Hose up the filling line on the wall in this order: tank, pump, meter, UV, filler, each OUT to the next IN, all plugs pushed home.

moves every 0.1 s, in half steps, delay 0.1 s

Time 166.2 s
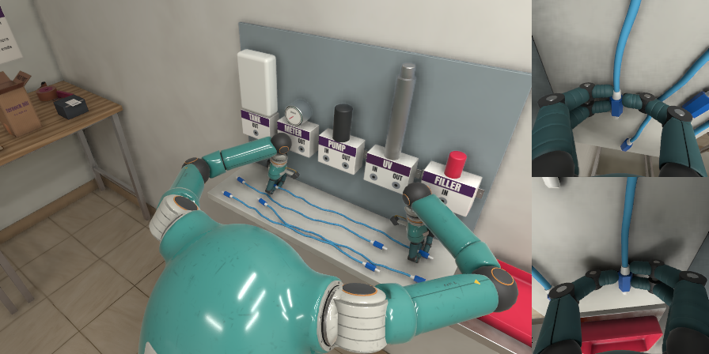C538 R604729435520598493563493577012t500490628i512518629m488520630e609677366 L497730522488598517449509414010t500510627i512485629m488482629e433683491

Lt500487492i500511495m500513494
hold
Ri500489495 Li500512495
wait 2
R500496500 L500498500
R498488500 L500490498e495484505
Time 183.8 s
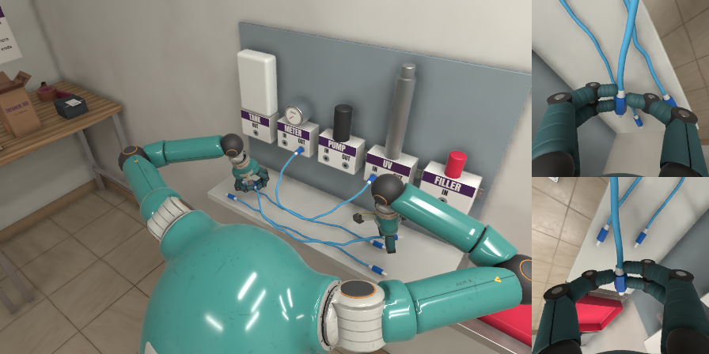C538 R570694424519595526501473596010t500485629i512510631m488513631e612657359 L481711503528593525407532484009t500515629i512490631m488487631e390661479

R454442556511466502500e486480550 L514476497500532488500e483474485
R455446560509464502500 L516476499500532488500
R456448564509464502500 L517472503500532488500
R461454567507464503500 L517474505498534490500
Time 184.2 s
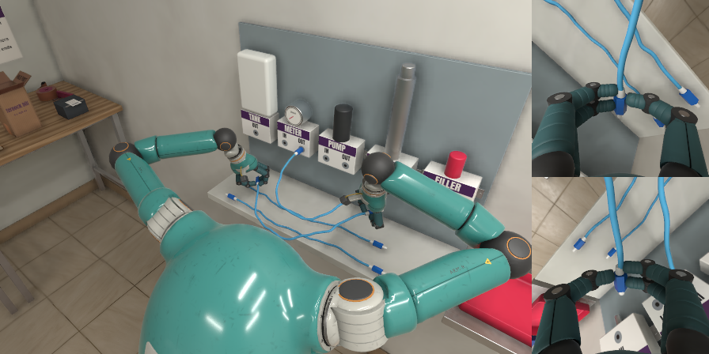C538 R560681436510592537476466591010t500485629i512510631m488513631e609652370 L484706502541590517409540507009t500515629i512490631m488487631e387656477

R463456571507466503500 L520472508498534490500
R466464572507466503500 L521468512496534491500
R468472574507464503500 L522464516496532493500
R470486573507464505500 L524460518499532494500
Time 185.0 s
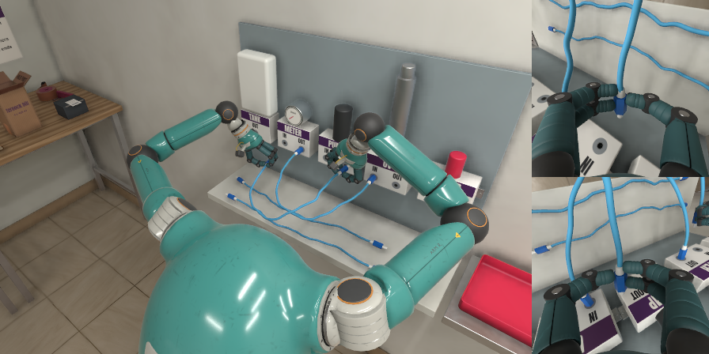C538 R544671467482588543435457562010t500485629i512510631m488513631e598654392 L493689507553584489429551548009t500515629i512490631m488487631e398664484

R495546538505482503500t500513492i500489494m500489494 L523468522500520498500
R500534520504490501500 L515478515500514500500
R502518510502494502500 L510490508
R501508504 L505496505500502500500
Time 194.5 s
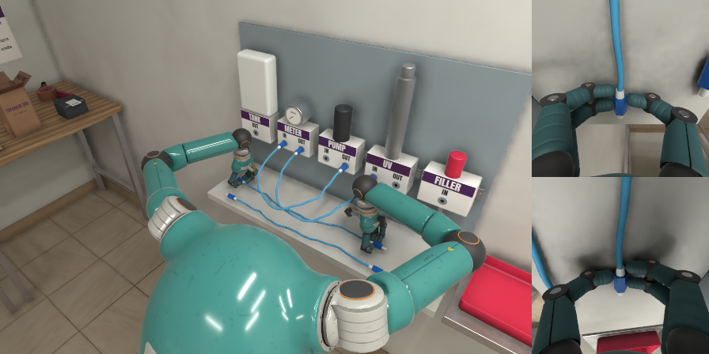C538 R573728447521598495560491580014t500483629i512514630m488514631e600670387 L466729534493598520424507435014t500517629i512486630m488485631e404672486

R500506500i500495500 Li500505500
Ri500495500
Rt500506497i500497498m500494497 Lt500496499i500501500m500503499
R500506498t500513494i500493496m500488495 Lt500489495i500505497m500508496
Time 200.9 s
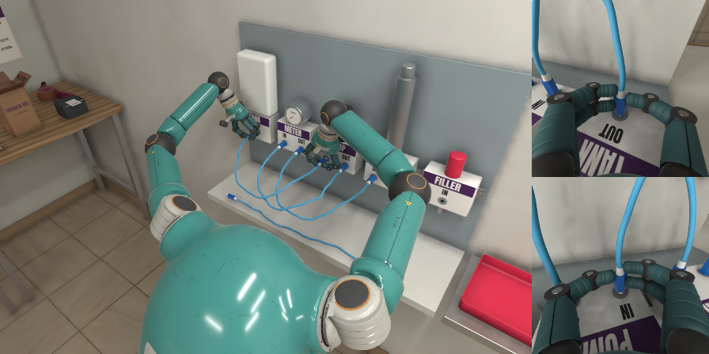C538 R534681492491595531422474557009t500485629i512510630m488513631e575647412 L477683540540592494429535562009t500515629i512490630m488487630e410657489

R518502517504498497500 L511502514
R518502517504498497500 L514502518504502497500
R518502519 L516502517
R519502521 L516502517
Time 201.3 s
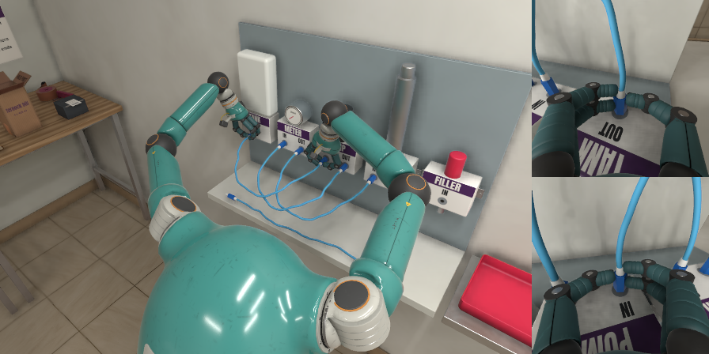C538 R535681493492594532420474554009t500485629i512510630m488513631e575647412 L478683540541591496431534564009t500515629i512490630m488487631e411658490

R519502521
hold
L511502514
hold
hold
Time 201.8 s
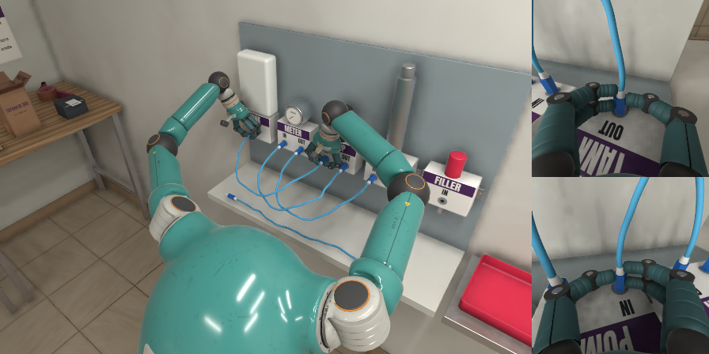C538 R535681494492594533420474554009t500485629i512511630m488512631e574647413 L478683541541591496431534564009t500515629i512490630m488487631e412658490

R510500510 L508502511
R506500507 L505500505
R505500503t500512493i500491495m500490494 L503500504500500500500t500488493i500509495m500510495
R502500502500498502500t500501498i500502498m500500497 L502500502t500499498i500498498m500500498
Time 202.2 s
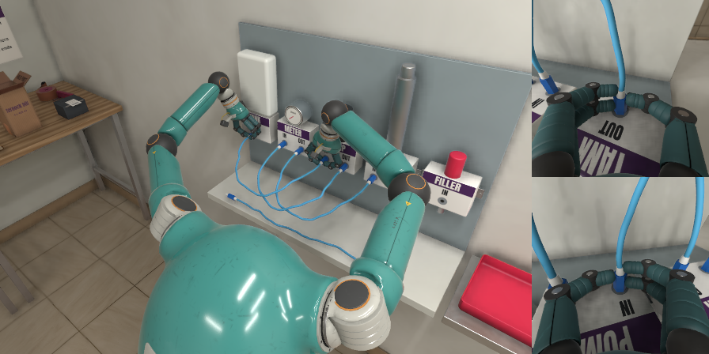C538 R535681494492594533420474555009t500485629i512511630m488512631e574647412 L478683541541591496431534564009t500515629i512490630m488487631e411658490

Rt500494501i500509500m500507499 L502500502t500506501i500491500m500493500
R502500502t500492502i500510500m500508500 L502500502500500500500t500507502i500490501m500492500
R500498500t500492502m500508501 L500500500t500507502i500491501
R497498496t500497500i500504500m500504500 L497500496t500503500i500496500m500497500e493492497
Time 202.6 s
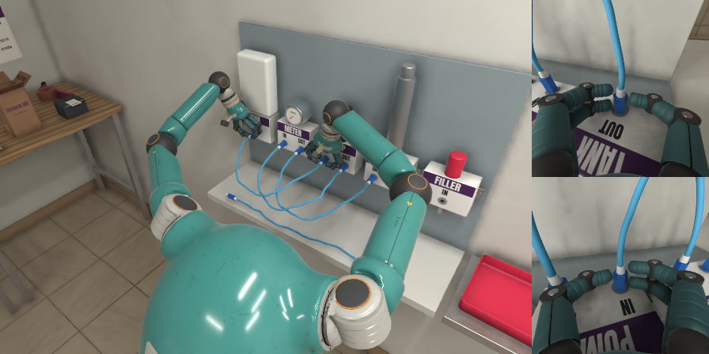C538 R536681494491594533420474554022t500479630i512519630m488519630e575647412 L479683541541591496431534564022t500520630i512482631m488481631e411658490

R494498493t500500499i500501500m500501500 L494498493i500499500
R494496489 L490494492
R490490482 L483490487
R487482474500502500500 L476482481
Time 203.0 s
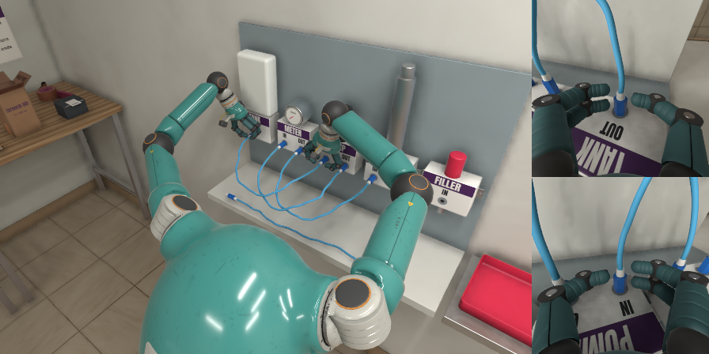C538 R534680492491594533420474554026t500478629i512521630m488521630e575647412 L477682540541591496431534564026t500522629i512479631m488479631e409656489

R488474460502506500500 L466476474500494500500
R493468448502512500500 L459474472500488498500
R504466440502518498500 L456474472498482498500
R515468434502526498500 L454478477498474498500
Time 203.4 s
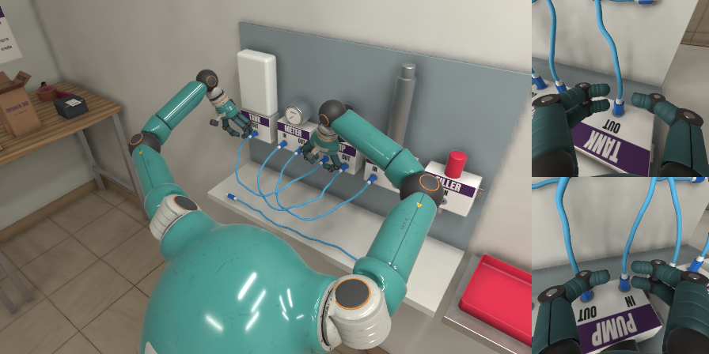C538 R533674483494594535424473559026t500478629i512521630m488521630e580644408 L469677534542591499427534559026t500522629i512479631m488479630e400654485

R529474431502532500500 L457488480498468498500
R537480433502534500500 L462498483498466498500
R542488436502536498500 L465508487498466498500
R544494438500536498500e532482459 L465516487498466500500
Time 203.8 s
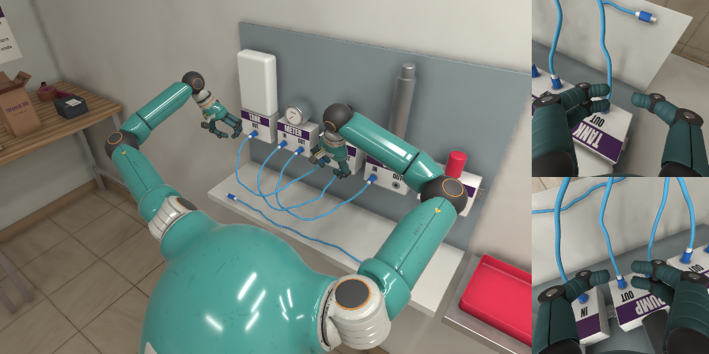C538 R540669468504593537440472575026t500478629i512521630m488521630e588641400 L460675530542590508415536539026t500522629i512479631m488479630e387646476

R544500438498536498500 L467524486498466500500
R543504440498536498500 L469530486498464502500
R543508442498536498500e523474454 L471534488496464503500
R544516444496536499500e523474452 L473540487496466503500
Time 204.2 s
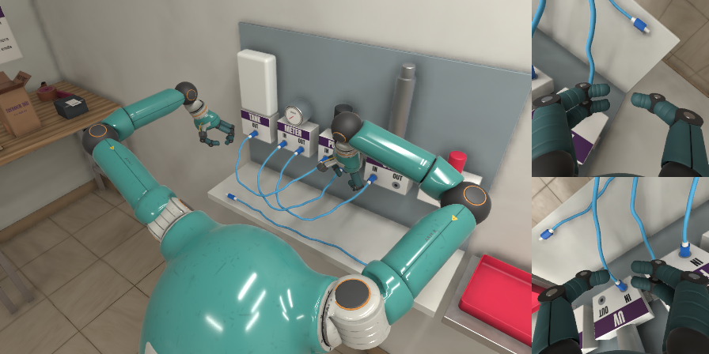C538 R549669455515593534462473589026t500478629i512521630m488521630e595638391 L453681527538591517408536515026t500522629i512479631m488479630e380633464

R542522446496536499500e519488461 L473544487497466505500
R541530449494536499500e519490461 L474548485495466507500
R539534453492534500500e515484462 L480550484495466507500
R538540455492534502500 L484554483493466507500
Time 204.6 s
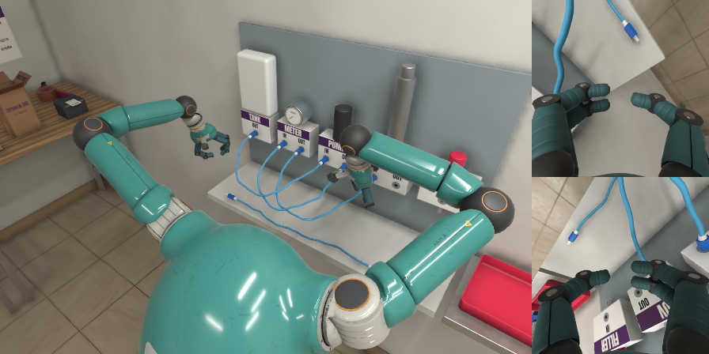C538 R559675443525593526487477596026t500478629i512521630m488521630e600634381 L447691524529593523406532489026t500522629i512479631m488479630e379625457

R535546460492536502500 L486554482493466507500
R531552463492536502500 L491554484493466507500
R528560466491536504500 L498554482494466509500
R523564471491534506500 L504552479492466510500
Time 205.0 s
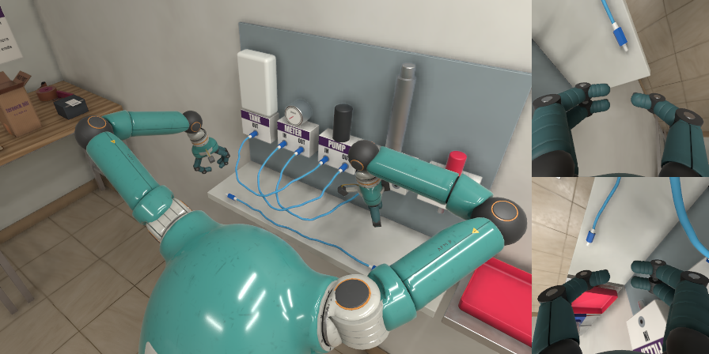C538 R567685433528595513514483597026t500478629i512521630m488521630e603636375 L444703520517595524411526463026t500522629i512479631m488479630e381624458

R518572476493534506500 L511550475490466510500
R512576477493534506500 L519548474492466510500
R504582479493534507500e506534501 L531544473494466511500e505618556
R496580480495534507500 L541536473495466513500e527624562
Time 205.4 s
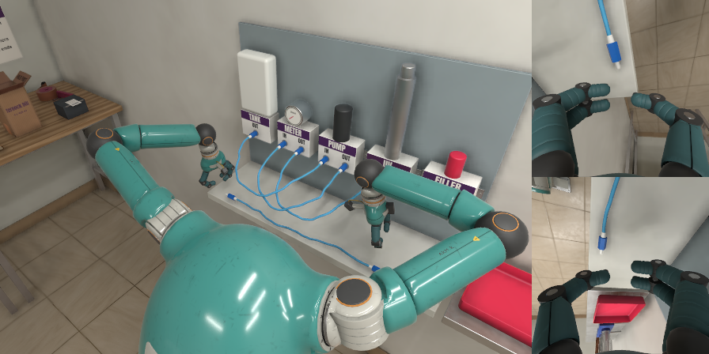C538 R570702428525597500540490591026t500478629i512521630m488521630e606644374 L447714515504598521421516440026t500522630i512479631m488479630e380638466

R488574482497530507500 L548528474497470513500
R484564483499526506500 L546522476498474511500
R485544487501518504500 L535512483500482508500
R488524492502510502500 L522506489499490506500
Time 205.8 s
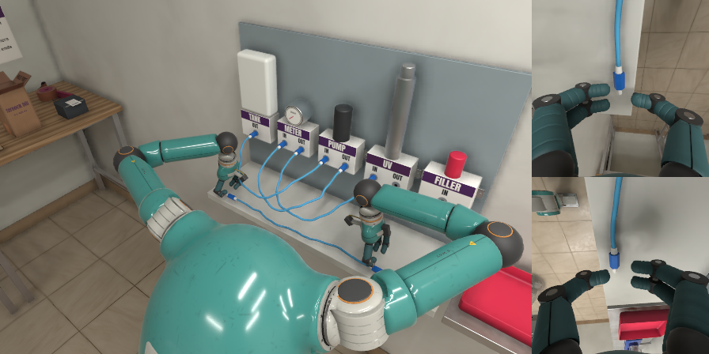C538 R567717424520598493560493580026t500478629i512521630m488521630e607652375 L457719510492598518435509425026t500522629i512479631m488479630e388661478

R493512497 L511504494
R498506498500502500500 L505504497500498502500
hold
L502500500
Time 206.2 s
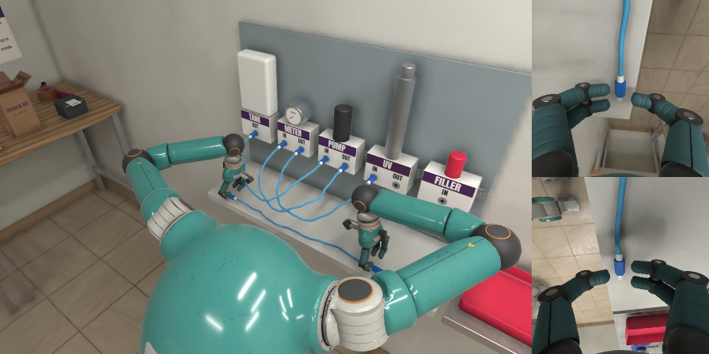C538 R566719423520598493562493578026t500478629i512521630m488521630e607654375 L459720508489598518437507423026t500522629i512479631m488479630e393666481

hold
hold
R502512500 L500512502500498500500
R502526500 L501526504500496500500
R502534500 L501536504500496500500
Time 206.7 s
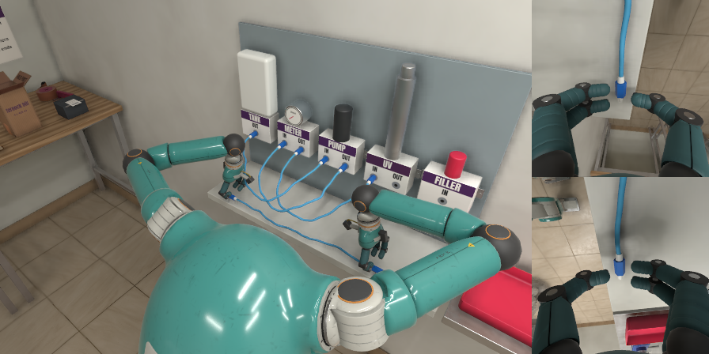C538 R566720423520598493562493578026t500478629i512521630m488521630e607655375 L459721509489598518438507422026t500522630i512479631m488479630e393666481

R504536499 L499538504502496500500
R502530500 L498530502
R502520500 L500520502500500500500
R502510500 L500512500
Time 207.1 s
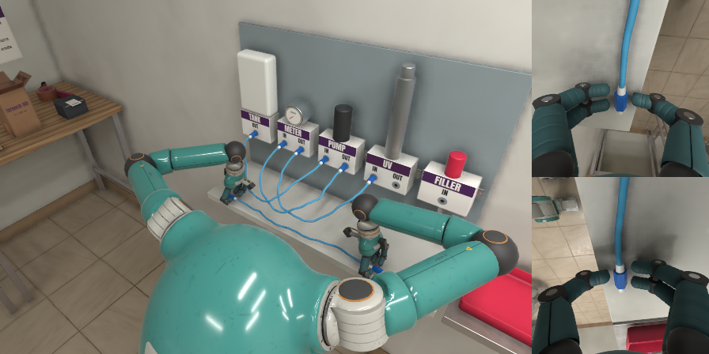C538 R567728423520598493562493578026t500478629i512521630m488521630e607659375 L459728509488598518440507420026t500522629i512479631m488479630e393670481

hold
hold
Rt500504500i500496500m500496500 Lt500496500i500504500m500504500
Rt500505500m500495500 Lt500495500i500505500m500505500
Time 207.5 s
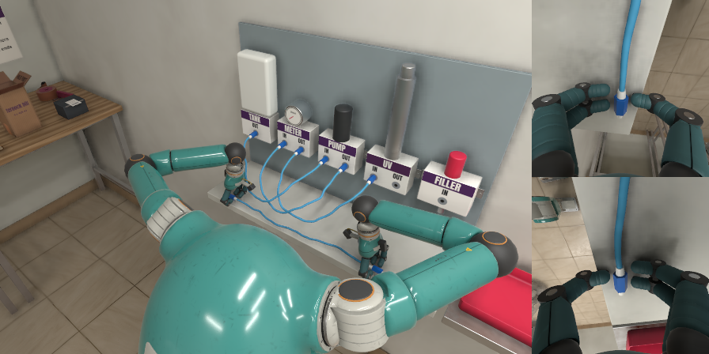C538 R567729423520598493562493578025t500478629i512521630m488521630e607659375 L459730510489598518440507420025t500522629i512480630m488479630e393671481

Ri500496500m500495500 Lm500505500
Rt500503501i500496501m500495500 Lt500497501i500504501m500505500
Ri500496501m500495500 Lt500498501i500504501m500505500
Rt500497501i500496501m500501500 Lt500503500i500504501m500499500
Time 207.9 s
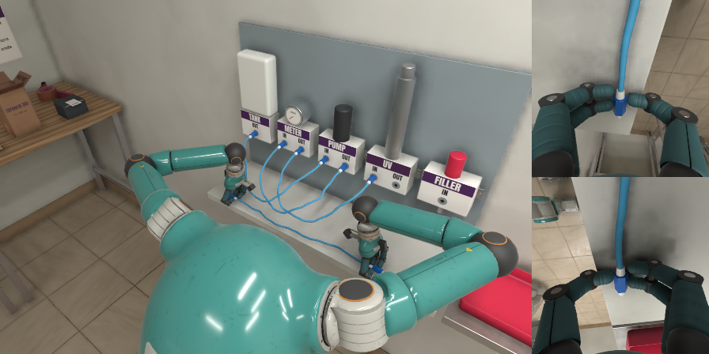C538 R567729423520598493562493578015t500483629i512516630m488515631e607659375 L459730509489598517440507420015t500517629i512485630m488485631e393671481

Ri500496501m500501500 Lt500503500i500504501m500499500
Ri500496500 Li500504500
Ri500496501 Li500504501
Ri500496501 Li500504501
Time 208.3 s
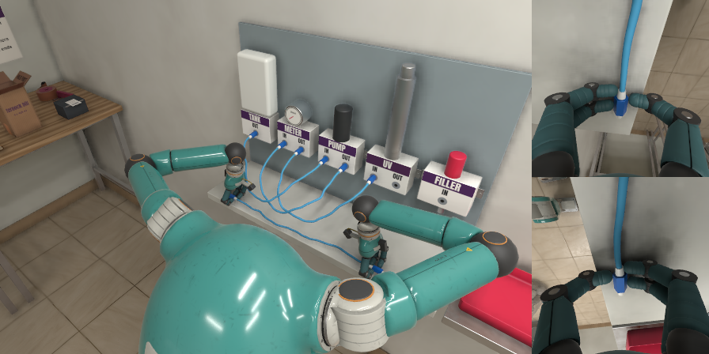C538 R567729423520598493562493578015t500481629i512511630m488516631e607659375 L459730510489598518440507420015t500519629i512489630m488484631e393671481

Rt500504499i500499500m500497499 Lt500496499i500501500m500503499
Rt500511495i500495497m500492496 Lt500489495i500505497m500508496
Rt500517491i500491494m500487493 Lt500483491i500510494m500513493
Rt500517490i500488493m500486492 Lt500482490i500513493m500514492
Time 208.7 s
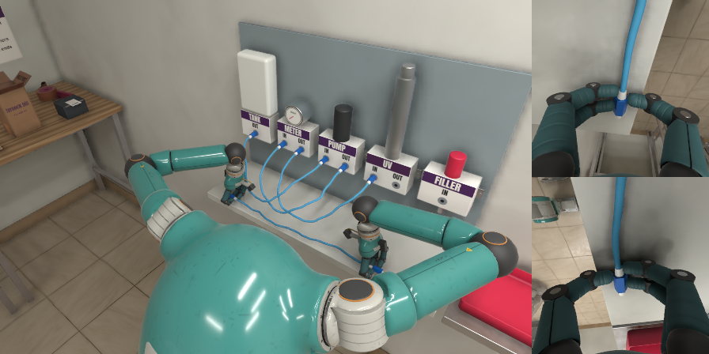C538 R567729423520598493562493578011t500484628i512510629m488514630e607659375 L459730510489598517440507420011t500516628i512491629m488486630e393671481

Ri500487493
Rm500486493 Lm500514493
hold
Rt500516491
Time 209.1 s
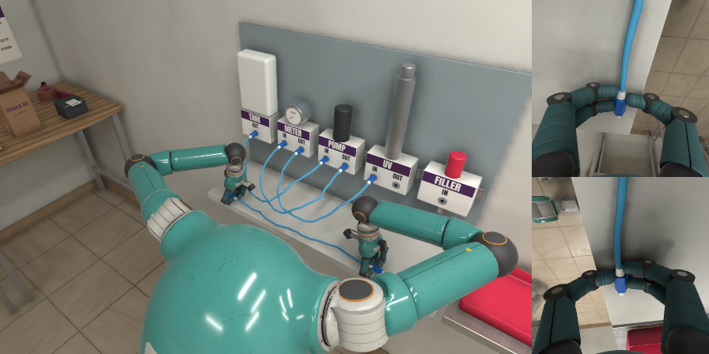C538 R567729423520598493562493578010t500485628i512510629m488514630e607659375 L459730509489598517440507420009t500515628i512491630m488486630e393671481

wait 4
R498498500 L500498500
R496490501 L497490496
R492480502502496500500t500515491i500487493 L487480488500504500500
R486472503505492497500t500512493i500490495m500489495 L473472479500506500500t500485491
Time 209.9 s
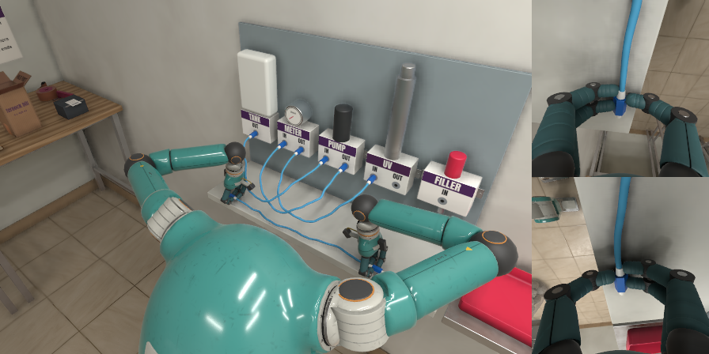C538 R566727423520598493562493578009t500486629i512510630m488514630e607659375 L459728509489598517440507421009t500515629i512490630m488486630e393670481

R478468504507488494500 L455464468498510502500t500488493i500510495m500511495
R475468505507482493500 L444456456493514506500
R479470506506478491500 L444450446487518509500
R485472507508474490500 L454444436484522509500t500486492i500512494m500513494
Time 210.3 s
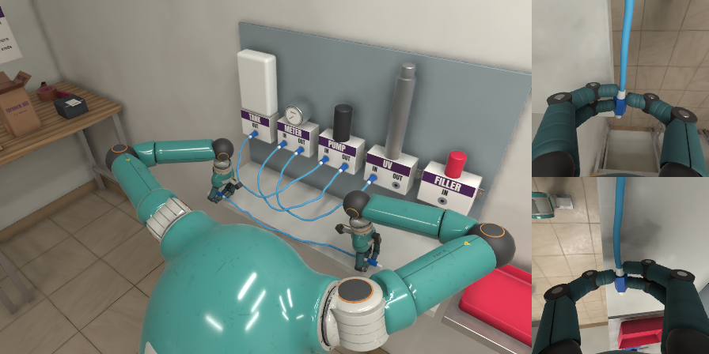C538 R562720424525597501552486584010t500485629i512510630m488514630e606656378 L448720501488598515433503426010t500515629i512490630m488486631e385657475

R494472509508472490500 L475440430479524508500t500484490i500513492m500514492
R502474510507472493500e499476496 L499440427477526509500t500483489i500515491m500515491
R510476510507470493500 L524442428477526507500
R516478509507468494500 L545444430478528502500
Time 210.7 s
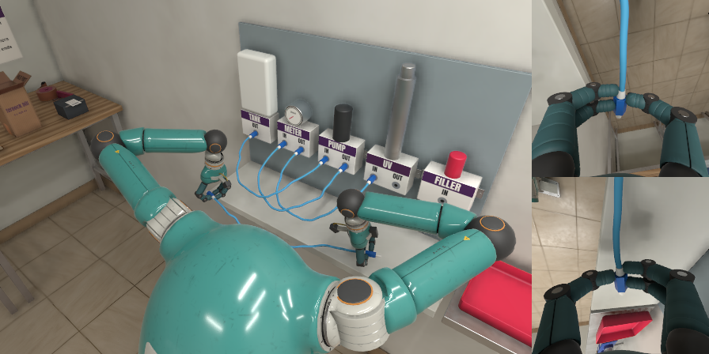C538 R561714426530595512532478592010t500485629i512510630m488514630e605651379 L445707485483598504420488441009t500515629i512491630m488487631e381642469

R522476510507470496500 L560448435482528500500e564572564
R526478507507472496500 L573454436485528499500e587546568
R527480505505472497500 L582460440487526498500e596512562
R527480505504472497500 L584464444489526496500t500484490i500514492m500514492e602490550
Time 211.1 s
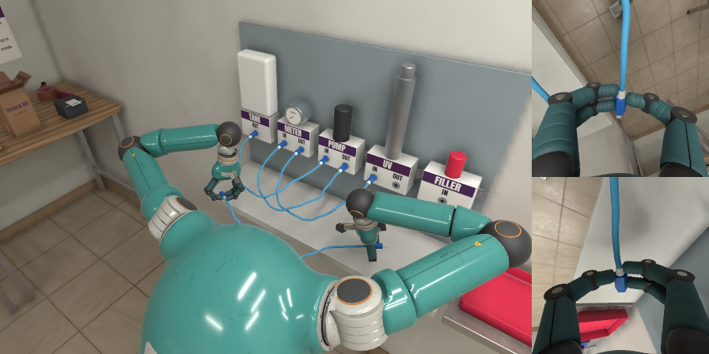C538 R566709428529593524510472596010t500485629i512510630m488514630e608647371 L458696470483598496410483461009t500515629i512491630m488487631e393654481

R527478505506474499500 L587466447491526494500t500485491i500512493m500513493e602478540
R527478505506474499500 L590468451490526492500t500487493i500511494m500511494e602470530
R529482502504474501500 L594472452492526491500e600458520
R531480502504474501500 L595474454494526491500e600460512
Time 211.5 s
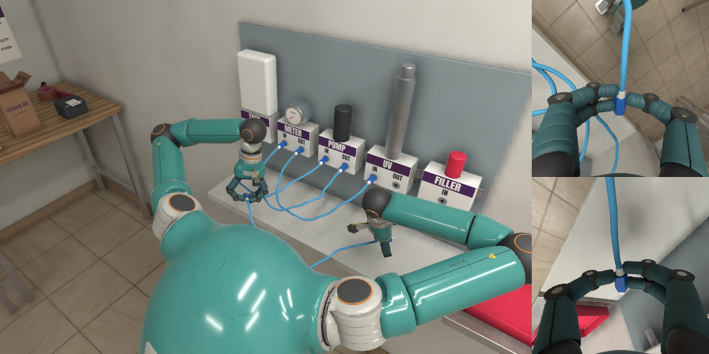C538 R572705430524591533490469594010t500485629i512510630m488514630e611645360 L478689459485599492403484481009t500515629i512491631m488487631e416650490

R531478500504476501500 L595476456494526489500e597460503
R531478500502476502500 L595478458496528489500e598472498
R531478500502474502500 L596480460498528488500t500486492m500512494e599486494
R531478500502474502500t500513492i500489494m500488494 L598480461495528487500t500487492
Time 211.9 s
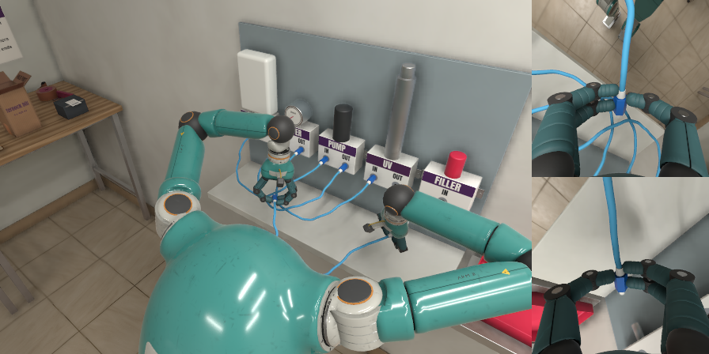C538 R579700430517591539472466590010t500485629i512510630m488514630e612643348 L499684449490599492400490502010t500515630i512491631m488487631e438642492

R530478498502474502500 L599484463497528486500
R530478498502474502500t500512493i500490495 L599486465499528486500t500486492
R532476497500474502500t500513492i500489494 L599486467499528486500t500487492
R532476496500474500500t500512493i500489495 L600488469499528484500t500486492
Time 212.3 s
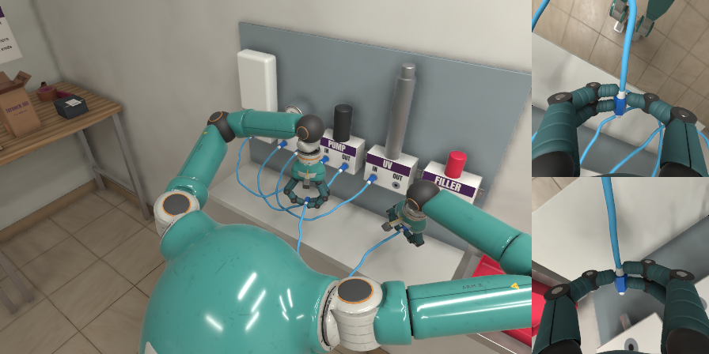C538 R585695430507590543455464582010t500485629i512510630m488514630e611641337 L521680441498600491403500524009t500515630i512491631m488486631e460641488

R532474496500472502500t500514492i500488494m500487494 L601492473500528482500t500484490i500513492m500514492
R532472496498472502500t500513492i500489494m500488494 L602494479502528479500t500483489i500514492m500515492
R533472493498472502500t500515490i500488493m500486493 L603498485506528478500t500482488i500515491m500516491
R531472494498470500500t500517489i500486492m500485492 L601500494508528478500e548498468
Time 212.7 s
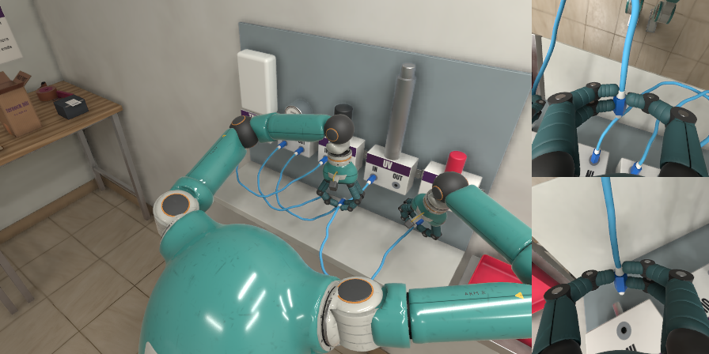C538 R592689429497590543440464571010t500485629i512510630m488514631e610640331 L544678436509599491411512544009t500515629i512491631m488487631e477642481

R529472494496472501500 L597504507507526476500e538500474
R528474498496474503500 L592508520507524476500
R525482501496478503500m500485492 L577512535508518480500
R521484504496484501500 L564512544509512482500
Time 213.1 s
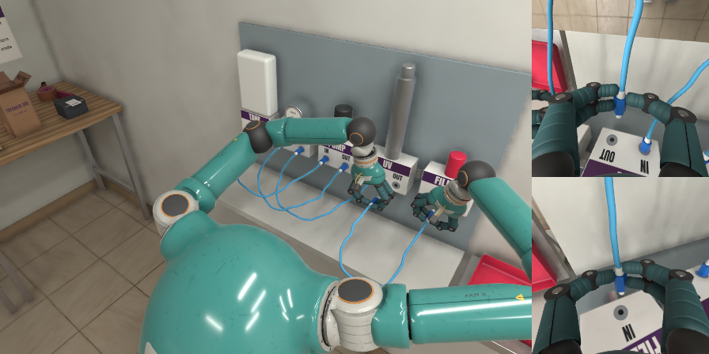C538 R598683428486591539427464558009t500485629i512509630m488513631e610640331 L565679438523597494424522561009t500515629i512491631m488487631e486643475

R515490505496488501500 L548512543505508487500t500484490i500514492m500515492e508522498
R509494506498492500500t500513492i500490494m500489494 L534510538505506493500t500485491i500513493m500513493
R505498505 L522506526503502495500t500487492i500511494m500512494
L511502514
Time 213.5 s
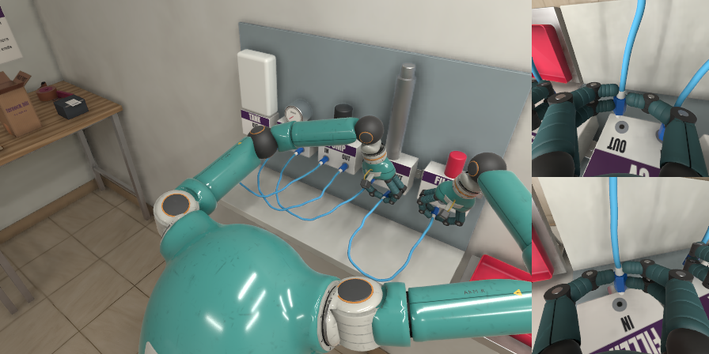C538 R601681429483592536423465553009t500485630i512509630m488513631e610640334 L575682447531595496430525567009t500515630i512491631m488487631e489646473

R502500502 L504502509500500498500
hold
L500500502
hold
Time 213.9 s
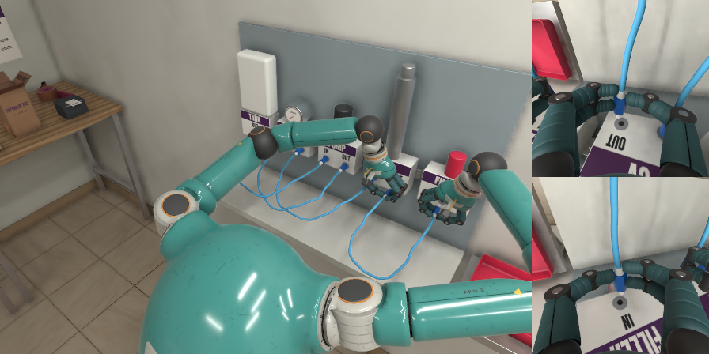C538 R602681429483592536423465553009t500485630i512509630m488513631e610640334 L576682449532595496430526567009t500515630i512491631m488487631e489647473

hold
R503500504498502500500 L505502505500496500500
R508498511498506500500 L510504510500490502500
R511498516498510500500 L515504515498486502500
R514498518500512500500 L516504519498486500500
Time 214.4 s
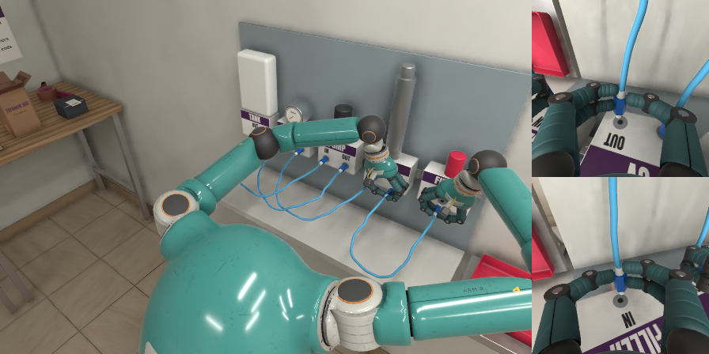C538 R603681430484592536424465555009t500485630i512509630m488513631e611640336 L578683450531595498427525564009t500515630i512491631m488487631e490647473

R514498518500508500500 L516502519
R513500516 L513500516
R510500510 L509500513
R508500509 L506500509t500486492i500512493
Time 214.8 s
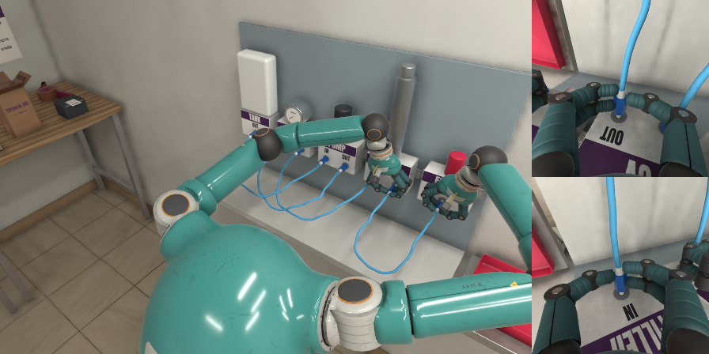C538 R605681434485592536427465559009t500485630i512509630m488513631e611641339 L581683454531595498424526560009t500515630i512491631m488487631e492647471

Ri500490495e501496504 L506500509500498500500t500484490i500513492m500514492
Rm500488494 Lt500483489i500515491m500515492
Rt500514492i500489494 L506502507t500482488m500516491
hold
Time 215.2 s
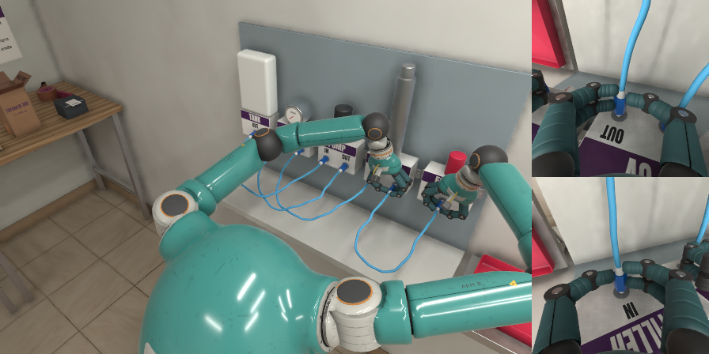C538 R606681434485592536427465559009t500485630i512510630m488513631e611640340 L581683454531595499424526559009t500515630i512491631m488487631e492647470

Rt500515491i500488494m500487494
Ri500488493m500487493
hold
R506502507t500516490i500487493m500486493 L506502509502500500500
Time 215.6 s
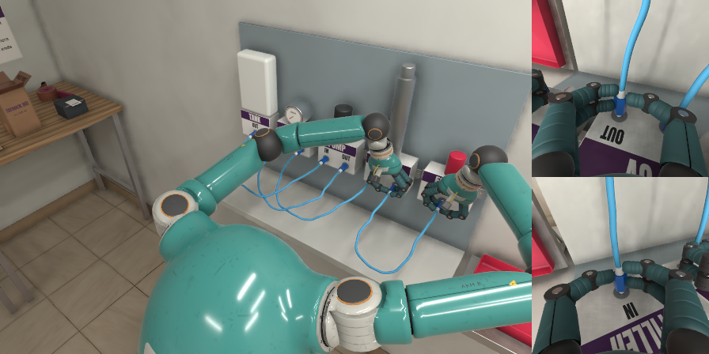C538 R606681434485592536427465559009t500485630i512509631m488513631e611640340 L581683454531595499424526559009t500515630i512491631m488487631e492647470

R508502511502500500500 L507502513504502497500
R513502516504500497500t500517489i500486492m500485492 L512502518504502497500
R516504519505498497500 L515504521504502497500
R516502519 L515502521504502497500
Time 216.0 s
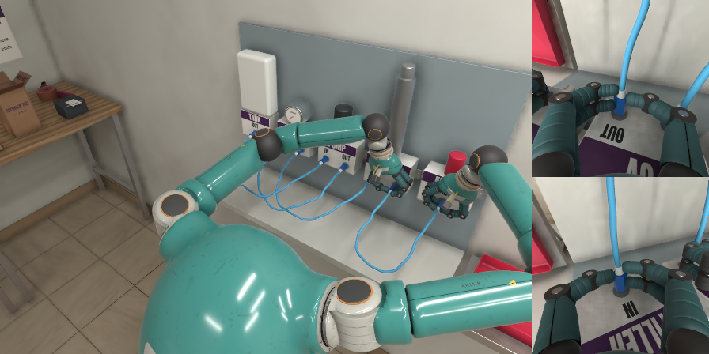C538 R606681435486592537426465558009t500485630i512509631m488513631e611641341 L582683455532595500425526561009t500515630i512491631m488487631e492647470

R519502521 L515502523
L517502523
hold
hold
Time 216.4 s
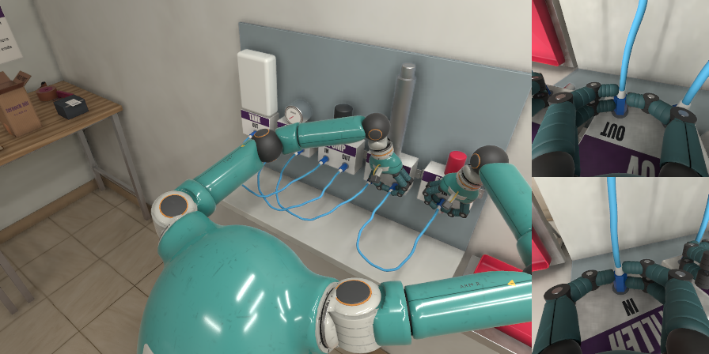C538 R607681436486591539426465557009t500485630i512509631m488513631e611641341 L583683456533594501426526562009t500515630i512491631m488487631e493647470

Rt500518488i500485491
hold
hold
hold
